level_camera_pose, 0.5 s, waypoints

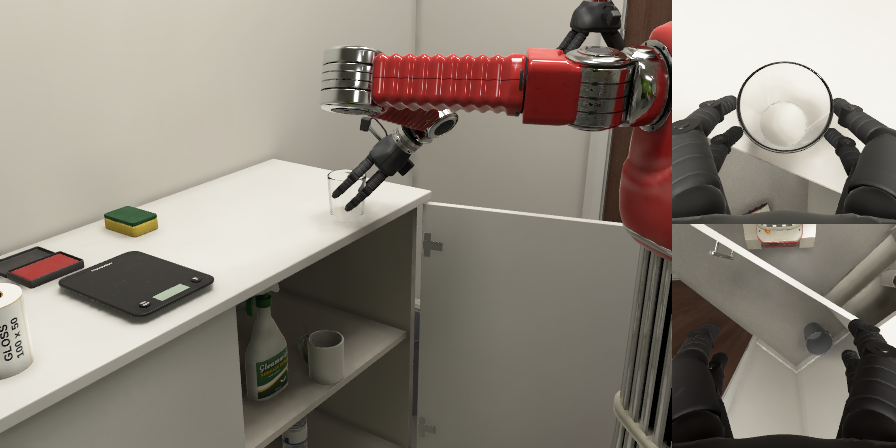R 518 288 1583, 0 100 0, -99 0 -15, 126, tips 18 -74 147, 18 74 147, -18 74 147, -18 -74 147. L 25 502 1498, -67 71 20, 28 0 96, 93, tips 19 55 147, 18 -55 147, -18 -54 147, -18 54 147. Camera 927, -1 36 93, 100 2 0
R629572646500600500401500485126t500500500i500500500m500500500r500500500 L506625624433571520528500596093t500500500i500500500m500500500r500500500

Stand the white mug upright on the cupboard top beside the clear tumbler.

L527622616433571520528500596094m500499500r500501500
